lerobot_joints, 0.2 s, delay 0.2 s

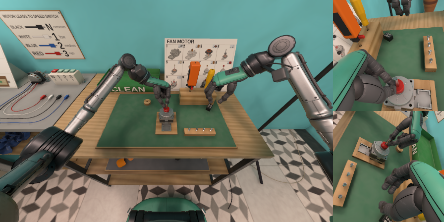R joints 50 45 -21 104 87 -95 -37, 485 -199 155, 0 0 -100, 25 97 0, 20, tips 15 29 124, 23 64 125, 6 64 125, -10 40 66, -21 39 59. L joints 58 21 -37 86 78 -87 -11, 507 7 108, -34 -19 -92, -46 89 -1, 0, tips 15 -40 125, 17 -51 125, 6 -43 68, -10 -41 61, -21 -40 55. Torso joints 226. Base. Head 0 39. Camera 148 0 455, 68 0 -74, 0 -100 0
{"right_j1.pos": 50.3, "right_j2.pos": 45.3, "right_j3.pos": -20.9, "right_j4.pos": 103.8, "right_j5.pos": 86.7, "right_j6.pos": -94.7, "right_j7.pos": -37.1, "right_grip.pos": 21, "right_thumb_x.pos": 14.8, "right_thumb_y.pos": 29.4, "right_thumb_z.pos": 124.4, "right_index_x.pos": 23.4, "right_index_y.pos": 64.4, "right_index_z.pos": 125.2, "right_middle_x.pos": 6.1, "right_middle_y.pos": 64.5, "right_middle_z.pos": 125.3, "right_ring_x.pos": -10.1, "right_ring_y.pos": 40.4, "right_ring_z.pos": 65.8, "right_little_x.pos": -21.2, "right_little_y.pos": 39.1, "right_little_z.pos": 59.5, "left_j1.pos": 58.0, "left_j2.pos": 20.5, "left_j3.pos": -37.0, "left_j4.pos": 86.2, "left_j5.pos": 78.2, "left_j6.pos": -86.7, "left_j7.pos": -11.2, "left_grip.pos": 0, "left_thumb_x.pos": 14.9, "left_thumb_y.pos": -39.6, "left_thumb_z.pos": 124.7, "left_index_x.pos": 16.8, "left_index_y.pos": -50.9, "left_index_z.pos": 125.2, "left_middle_x.pos": 6.1, "left_middle_y.pos": -43.5, "left_middle_z.pos": 68.3, "left_ring_x.pos": -10.3, "left_ring_y.pos": -40.9, "left_ring_z.pos": 61.1, "left_little_x.pos": -21.4, "left_little_y.pos": -40.2, "left_little_z.pos": 55.3, "t1.pos": 225.6, "forward.pos": 0.0, "left.pos": 0.0, "turn_left.pos": 0.0, "pan.pos": 0.1, "tilt.pos": 39.0}

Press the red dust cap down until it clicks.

{"right_j1.pos": 50.4, "right_j2.pos": 45.2, "right_j3.pos": -20.9, "right_j4.pos": 103.4, "right_j5.pos": 86.8, "right_j6.pos": -94.8, "right_j7.pos": -37.3, "right_grip.pos": 21, "right_thumb_x.pos": 15.0, "right_thumb_y.pos": 28.8, "right_thumb_z.pos": 124.4, "right_index_x.pos": 23.7, "right_index_y.pos": 64.9, "right_index_z.pos": 125.6, "right_middle_x.pos": 6.2, "right_middle_y.pos": 64.6, "right_middle_z.pos": 125.0, "right_ring_x.pos": -9.9, "right_ring_y.pos": 41.0, "right_ring_z.pos": 65.5, "right_little_x.pos": -21.3, "right_little_y.pos": 39.5, "right_little_z.pos": 59.1, "left_j1.pos": 55.8, "left_j2.pos": 20.6, "left_j3.pos": -37.9, "left_j4.pos": 86.7, "left_j5.pos": 77.2, "left_j6.pos": -85.4, "left_j7.pos": -11.8, "left_grip.pos": 0, "left_thumb_x.pos": 15.9, "left_thumb_y.pos": -47.7, "left_thumb_z.pos": 121.7, "left_index_x.pos": 17.6, "left_index_y.pos": -42.4, "left_index_z.pos": 123.1, "left_middle_x.pos": 6.1, "left_middle_y.pos": -44.8, "left_middle_z.pos": 65.3, "left_ring_x.pos": -10.3, "left_ring_y.pos": -42.1, "left_ring_z.pos": 57.9, "left_little_x.pos": -21.5, "left_little_y.pos": -41.3, "left_little_z.pos": 53.1, "t1.pos": 224.7, "forward.pos": 0.2, "left.pos": 0.1, "turn_left.pos": 0.0, "pan.pos": 0.1, "tilt.pos": 39.1}
